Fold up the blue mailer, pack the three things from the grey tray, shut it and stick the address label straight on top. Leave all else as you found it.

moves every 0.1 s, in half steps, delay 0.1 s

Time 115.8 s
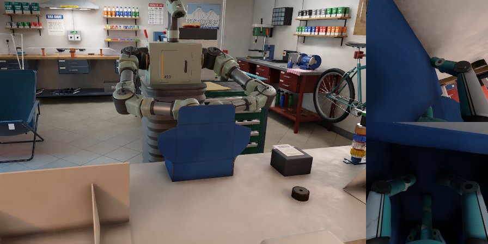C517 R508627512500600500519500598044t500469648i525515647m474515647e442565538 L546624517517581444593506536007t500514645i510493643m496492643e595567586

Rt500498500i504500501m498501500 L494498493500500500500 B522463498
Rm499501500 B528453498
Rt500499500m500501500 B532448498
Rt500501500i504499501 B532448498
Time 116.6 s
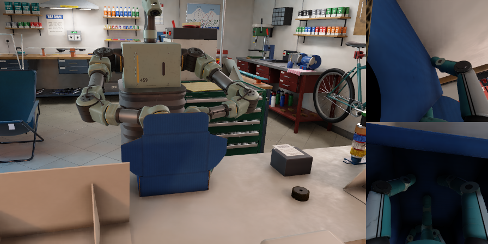C517 R480627484501600499519500598045t500469648i524516647m473515647e415565511 L518624488517581444593506536007t500515646i510494643m495493643e569567559

R499510506
Rt500502500m504499500
Ri504497501m504499500 Lt500493497i499501500
hold
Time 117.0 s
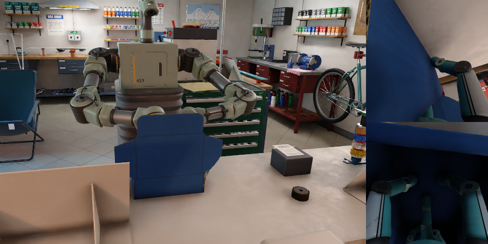C517 R478627482500600500520500598042t500472647i525513646m474514647e412565509 L516624486516581444593506535007t500515646i510494643m495493643e566567556

Ri502500501
Rm503501500
hold
Rt500499500
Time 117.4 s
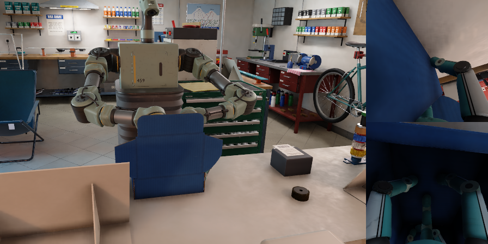C517 R478627482501600500520500598040t500473647i526513646m476514647e412565509 L516624486516581444593506535007t500514646i510493644m495492643e566567556

Ri501500502
hold
Lm500508499
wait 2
R498498500500500500500 L498498500t500496498i500501500m500504499
Lt500499500i499500500m500500499
Ri502501501 L499498502t500501500i501499500m498499500
Rm499500500 Lt500503500i502499500m497499500
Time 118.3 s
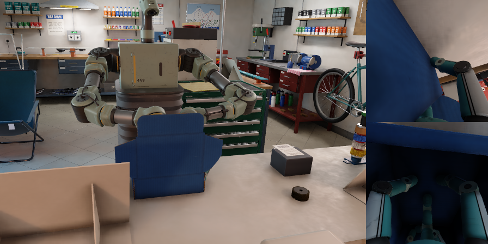C517 R477627482500600501519499598039t500472647i524513647m478514647e413565509 L516624486516581444593506535008t500515646i510493644m496492643e566567556

R499498502m498500500 Lt500504500i504498500m496499501
Lt500506500i506497501m491497501
L499496502i506497501m487497502
Li505498502m486497503
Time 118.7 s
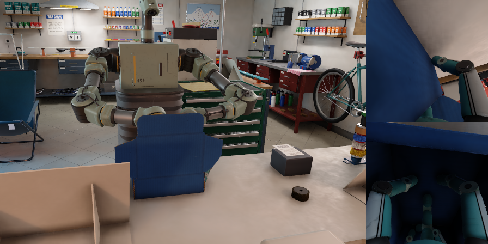C517 R477627482500600501519499598040t500472647i525514647m476514647e413565509 L516624486516581444593506535016t500519646i513491644m492490644e566567556

Lt500502501i504499502m487499503
Lm496500502
Ri501501500 Lm500501500
Li501499500m503501500
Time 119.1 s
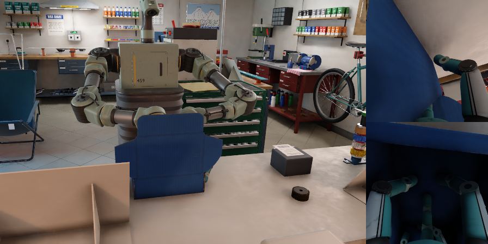C517 R477627482500600501519499598040t500472647i525514647m476514647e412565509 L516624486516581444593506535031t500523647i519489647m478487647e566567556

L498492507m502502500
L494482518m502502500
L494458526
L493424529
R499474502 L501390529503502503500
